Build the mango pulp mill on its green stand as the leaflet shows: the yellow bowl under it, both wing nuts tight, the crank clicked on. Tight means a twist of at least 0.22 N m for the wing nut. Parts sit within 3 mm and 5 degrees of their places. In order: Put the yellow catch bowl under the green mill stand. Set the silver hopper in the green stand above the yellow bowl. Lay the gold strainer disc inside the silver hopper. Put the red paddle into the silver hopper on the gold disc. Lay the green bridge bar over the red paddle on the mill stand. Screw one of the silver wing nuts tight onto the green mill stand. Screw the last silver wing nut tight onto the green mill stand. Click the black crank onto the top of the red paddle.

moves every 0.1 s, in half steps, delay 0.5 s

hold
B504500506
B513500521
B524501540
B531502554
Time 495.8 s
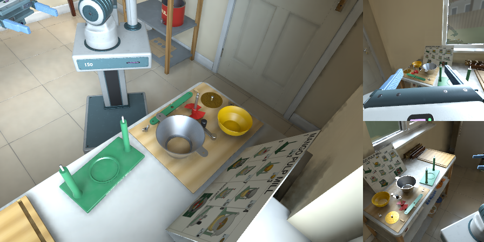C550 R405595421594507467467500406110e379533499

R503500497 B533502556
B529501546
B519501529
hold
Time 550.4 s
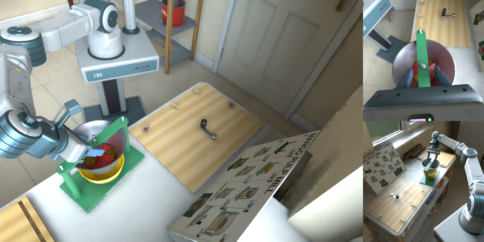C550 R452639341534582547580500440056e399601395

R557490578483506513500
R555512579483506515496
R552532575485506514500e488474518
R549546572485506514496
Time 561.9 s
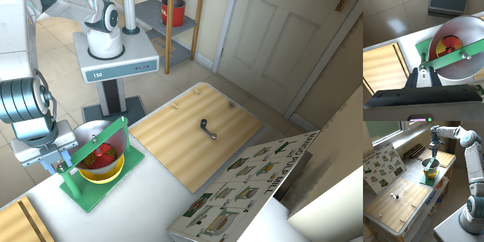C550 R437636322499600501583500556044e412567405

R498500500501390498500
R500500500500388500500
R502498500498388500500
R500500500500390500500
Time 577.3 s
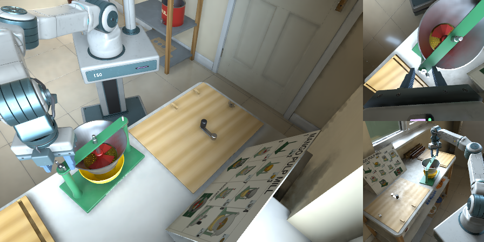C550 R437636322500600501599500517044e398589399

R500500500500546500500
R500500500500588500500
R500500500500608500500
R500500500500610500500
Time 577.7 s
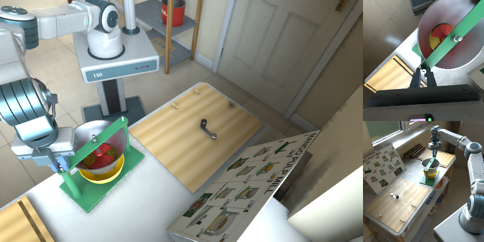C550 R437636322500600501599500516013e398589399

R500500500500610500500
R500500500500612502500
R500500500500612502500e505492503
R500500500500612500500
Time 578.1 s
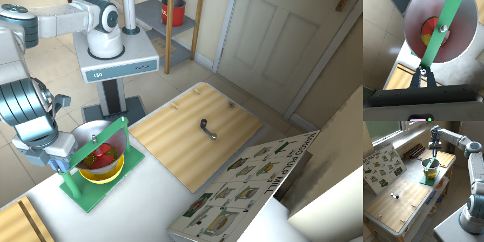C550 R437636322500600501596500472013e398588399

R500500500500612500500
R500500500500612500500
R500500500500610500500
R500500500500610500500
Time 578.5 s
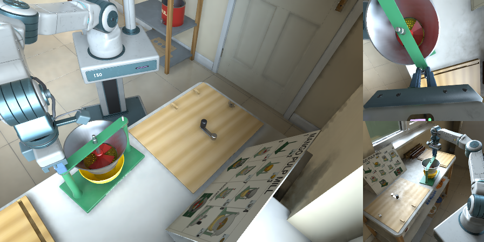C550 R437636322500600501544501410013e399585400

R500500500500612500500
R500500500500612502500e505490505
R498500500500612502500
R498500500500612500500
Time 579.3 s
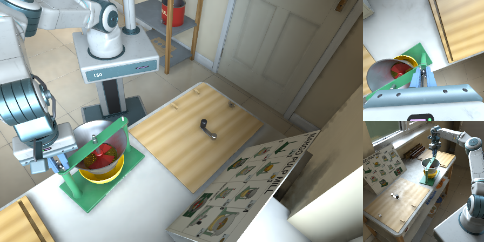C550 R437636322500600501403500475013e401579402

R500500500500612500500
R498500500500612502500
R498500500500612502500
R498500500500610500500e511488503
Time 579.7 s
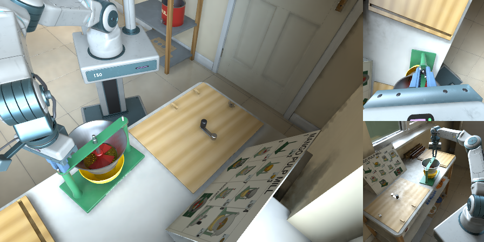C550 R437636322500600501416500555013e404575403

R498500500500610500500
R500500500500612502500
R500500500500612502500
R500500500500604500500
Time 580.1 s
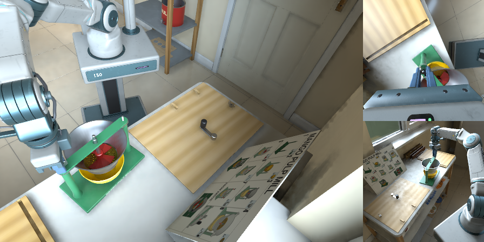C550 R437637322500600500485500599013e407572404

R498500500500566500500
hold
hold
hold
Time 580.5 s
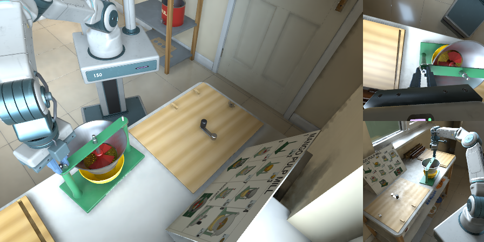C550 R437637322500600500563500578013e410569405

R498500500500500500531
hold
hold
hold
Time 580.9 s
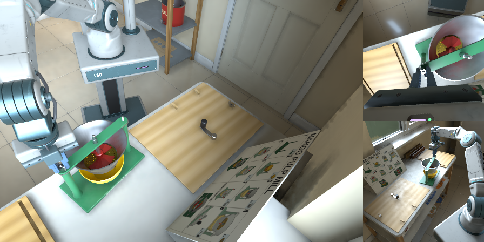C550 R437637322500600501583500556013e411568405

R502498500500474500500
R502498500500430500500
R500500500500400500500e480516495
R500502500500390500500
R500500500500390500500
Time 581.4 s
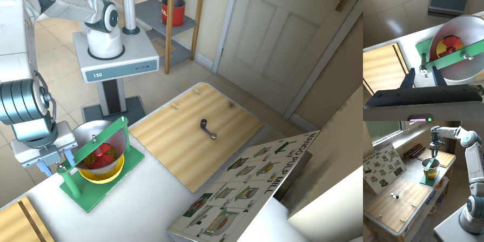C550 R437637322500600501583500556044e411568405

R502500501500390500500
R500500500500388500500
R498500500500388500500
R500500500500388500500
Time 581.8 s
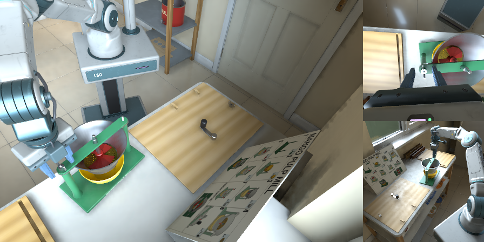C550 R437636322500600501542500591044e408570404

R502500500500388500500
R500500500500390500500
R500500500500390500500
R500500500500388500500e486522493
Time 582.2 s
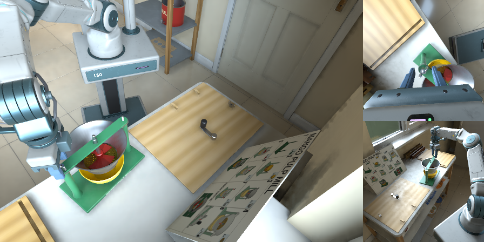C550 R437636322500600501460499592044e405573403

R500500500500388500500
R500500500500390500500
R500500502500390500500
R500500500500388500500
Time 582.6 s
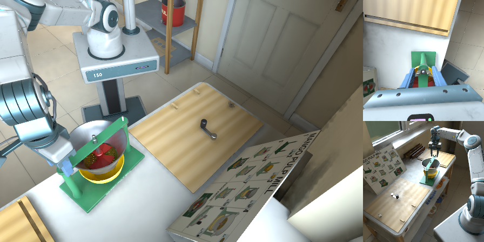C550 R437637322500600501409500542044e403576403

R498500499500388500500
R500500500502390500500
R502500500502390500500
R502500500500388500500
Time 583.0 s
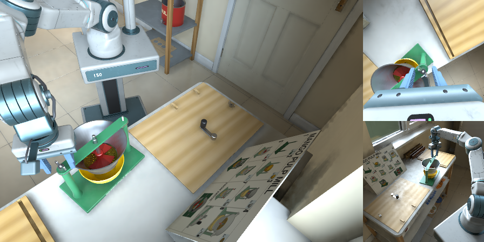C550 R437636322500600500413500452044e400580401

R500500502500388500500
R498500500500388500500
R500500500500390500500e495518495
R500500500500390500500
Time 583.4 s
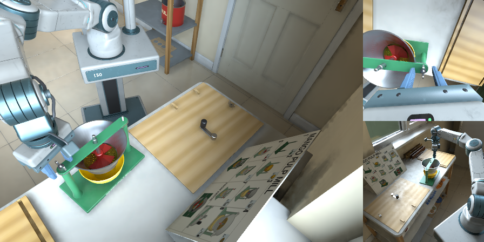C550 R437636322500600501477501403044e400583400

R500500500500388500500
R500498500500388500500
R500500500500390500500
R500500500500414500500
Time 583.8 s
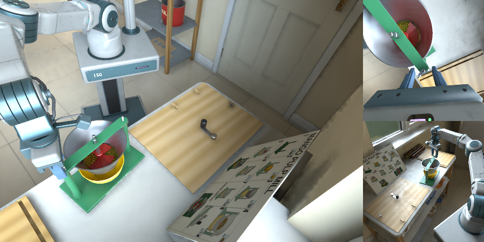C550 R437636322500600501557501418044e398586400

R500500500500458500500
hold
hold
R500500500500500502460
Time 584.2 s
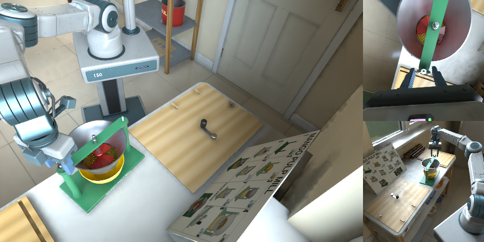C550 R437636322500600500599500487044e398589399

R500500502500500502460
R500500502500500500471
hold
R500500500500526500500
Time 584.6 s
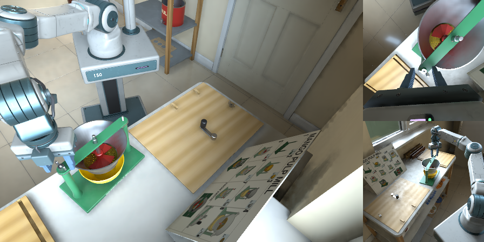C550 R437636322500600500599500516044e397589399

R500500500500570500500
R500500500500600500500e500496502
R500500500500608500500
R500500500500610500500
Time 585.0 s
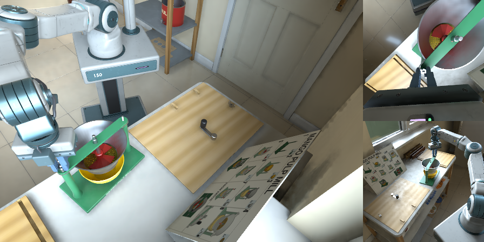C550 R437636322500600500599500516013e398589399

R500500500500612500500
R500500500500610500500
R500500500500610500500
R500500500500610500500
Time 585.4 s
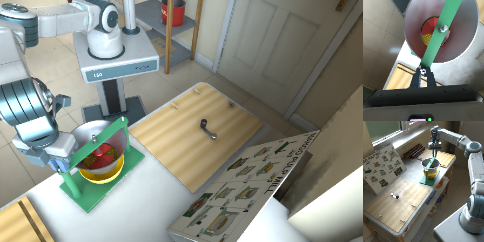C550 R437636322500600501596501473013e398588399

R500500500500610500500
R500500500500612500500e503492503
R500500500500612500500
R500500500500610500500
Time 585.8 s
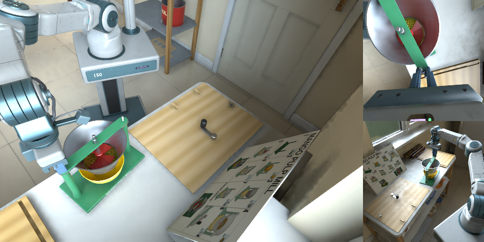C550 R437637322500600501545501411013e399585400

R500500500500610500500
R500500500500610500500
R500500500500610502500
R500500500500612502500
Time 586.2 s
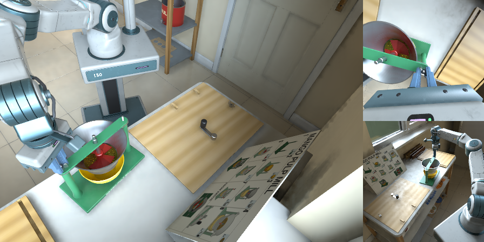C550 R437637322500600501455501411013e400582401

R500500500500612500500
R500500500500610500500e507488502
R500500500500610502500
R498500500500610502500
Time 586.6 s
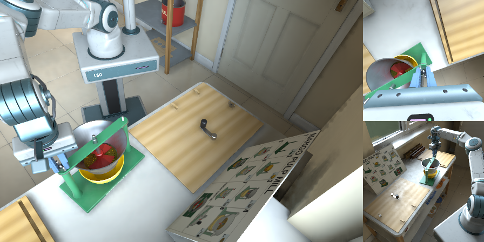C550 R437637322500600501407501463013e401580402

R498500500500610502500
R498500500500612500500
R498500500500612500500
R498500500500588502500
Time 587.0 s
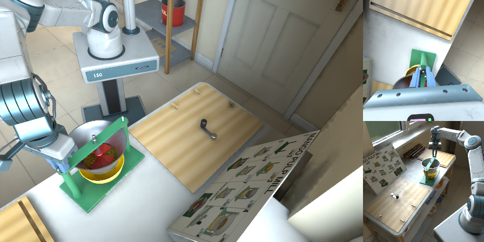C550 R437637322500600501410500544013e403576402

R498500500500544502500
hold
hold
R498500500500504500531
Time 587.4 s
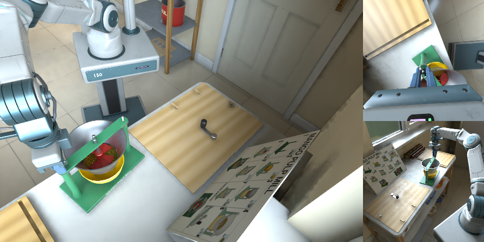C550 R437637322500600500481500598013e406572404

hold
R500498500
hold
hold
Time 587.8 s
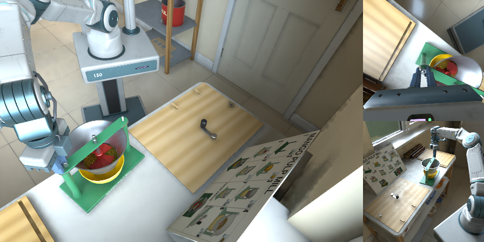C550 R437637322500600500509500600013e407571404

hold
R502472501
R509446504500498500500
R534440512500486500500
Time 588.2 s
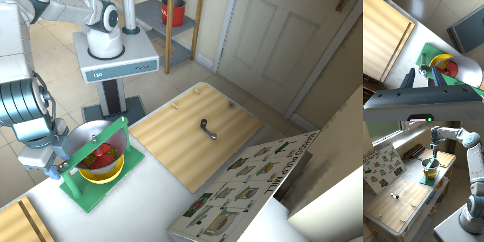C550 R437637322500600500511500599044e407571404

R559452522500472500503e521482503
R578460530500466500500e522482505
R581468533500464500500
R575486535500468500496
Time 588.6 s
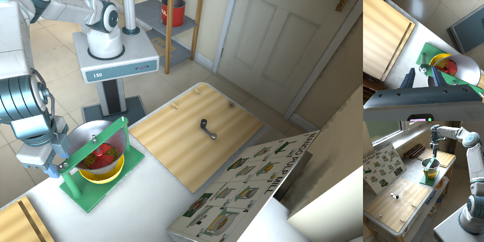C550 R438631322500600500510500599044e408569405

R565504537502470500494
R562516540502468500500
R567522543500466500500
R572526548500464500500
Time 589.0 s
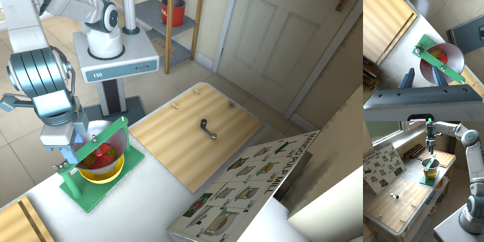C550 R453622328500600500487500599047e413565406

R573528552500462500500
R575530551500462500500
R575530551500464500503e519506493
R575530551502464500500
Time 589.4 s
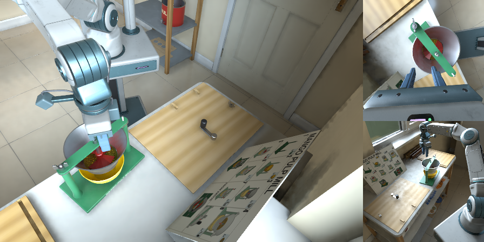C550 R467624336500600501463499593041e416562408

R575530553501462498495
R577528552500462498500
R575528553500464500500
R575530551500464500500
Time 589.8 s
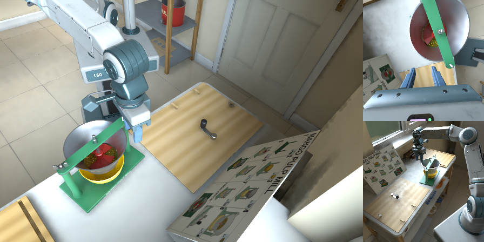C550 R481630346499600500441499581041e419561408

R575532551500462500500e538520486
R575530551500462500500e542522485
R575528551500464500503e545522489
R573528552500464498500
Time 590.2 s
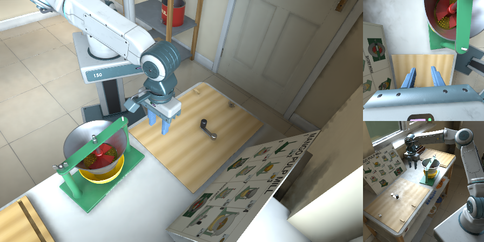C550 R498636357500600501421499562039e425563406

R569528553501464498495
R568526555500464500500
R569526559500464500500
R568528565500464500500
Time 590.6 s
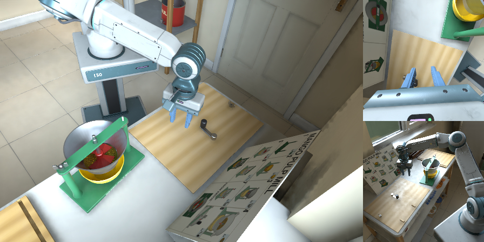C550 R516644370499600500406499534042e437568403

R566528566500462500500
R566526566500462498500
R566524566500464498503e554530503
R564524566500464500500e557532506
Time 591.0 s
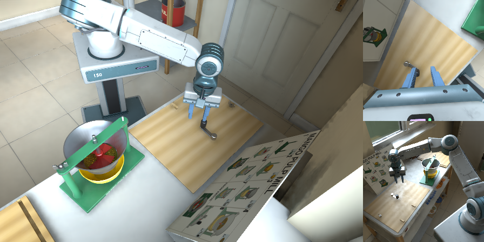C550 R531650382499600501400499507037e448572402

R564526564502462500500
R564526566502462500496
R564526566500464498500
R564526566500464498500
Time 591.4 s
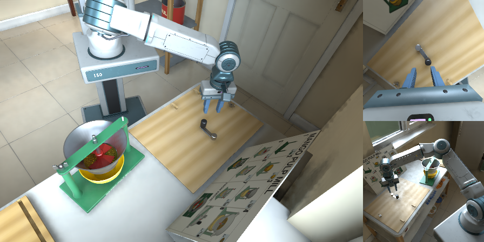C550 R546655397500600500402500479039e460577403

R564524564500464500500
R555522554500468500500
R542518545500476498500
R523510525500486498500
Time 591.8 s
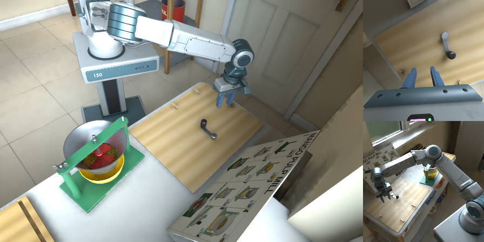C550 R558660409499600501410500456036e471582405

hold
hold
hold
hold
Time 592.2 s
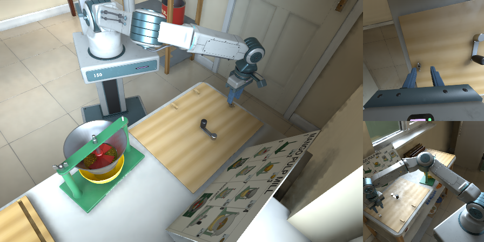C550 R571666423499600501425500433036e486589412

hold
hold
R497516503
R493532506500498500500
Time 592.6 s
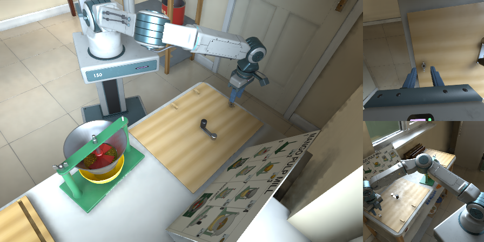C550 R572666424500600500427500432036e487589413

R495538503
R497536503
R499534502
R500528500e503522495
R500516500
hold
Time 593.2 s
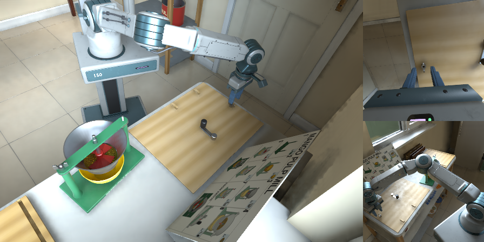C550 R572670425500600500427500431036e487591412

hold
R500500500
R500500500500500500464
hold
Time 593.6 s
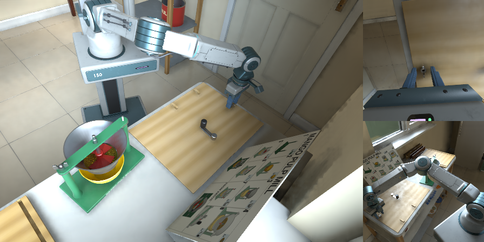C550 R571678425500600501427500431036e488595411

hold
hold
hold
hold
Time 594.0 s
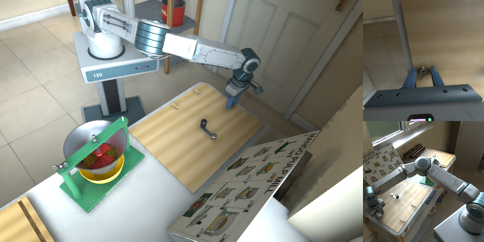C550 R571678425500600500427500431036e488595411

R493478496500496500500
R482458488500490500500
R459454475500480500500
R439462464500468500500
R429466456500466500500
R429468456500468502500
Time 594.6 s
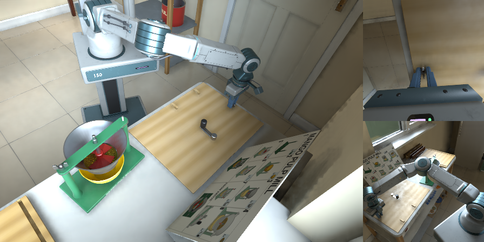C550 R571678425500600500427500431014e488595411

R437472462500468502500e435486473
R444474467500468500500
R444474467500466500500
R439472464500464502500
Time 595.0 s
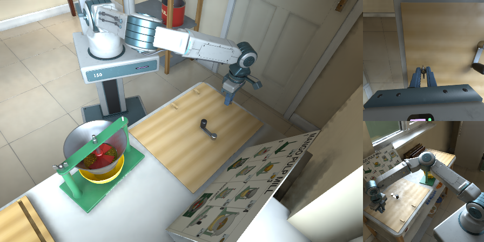C550 R564669420500600500439500421014e479589407

R434472461500462502500
R431470458500462500500
R429468456500462500500e424494486
R429468456500462502500e425498488
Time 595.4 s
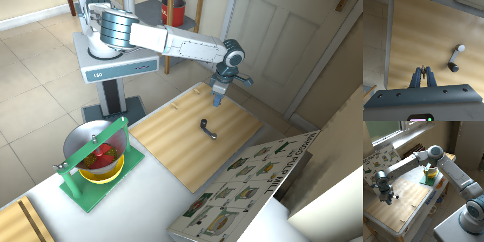C550 R548662411500600500463500407014e461584400

R429468456500462502500e428496494
R429468458500462500500
R429468456500462500500
R429468456500462502500
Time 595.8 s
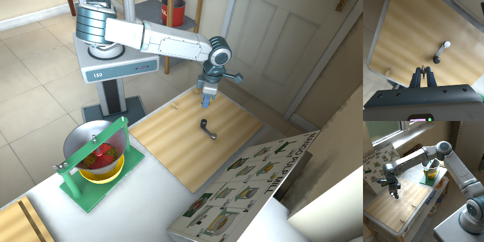C550 R534656402500600500490500400014e445581397

R429468456500462502500
R429468458500460500500e433506505
R429468458500460500500e435512504
R429468456500462500500
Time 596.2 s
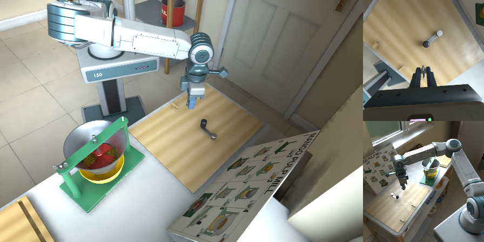C550 R520649394500600500516500401014e433580396

R429468456500462502500
R429470458500462502500
R432470460500462500500
R436472461500462500500
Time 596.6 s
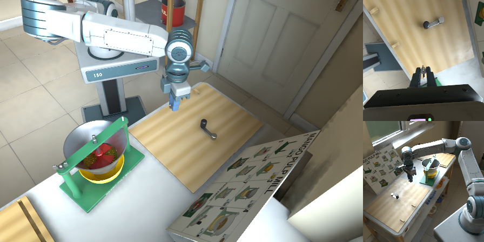C550 R505642384500600500544500410014e418580397

R444474465500462500500e465508509
R448478468499464502500e470512505
R444476467499470502500
R439476464500476500500
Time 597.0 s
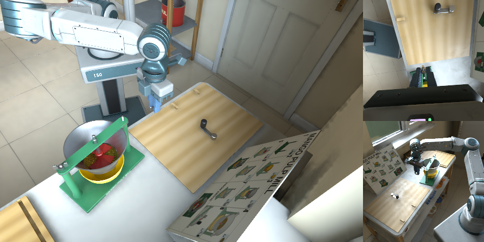C550 R488635374500600501570500429014e403581400

R451492471500482500500
R471510483500486500500
R487512491
hold
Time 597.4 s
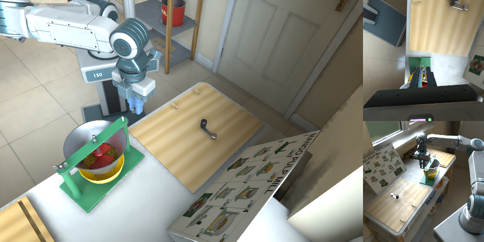C550 R475629366500600500587500451014e395583402

R500500500
hold
hold
hold
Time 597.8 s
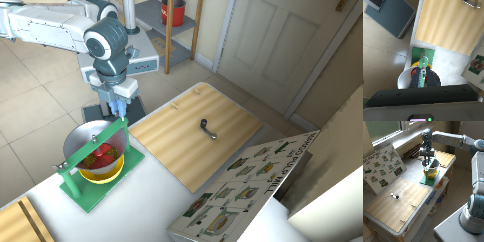C550 R467628361500600501592500462014e391584403

hold
R506506509
R513510517
R512514515
R507516511
R503518505
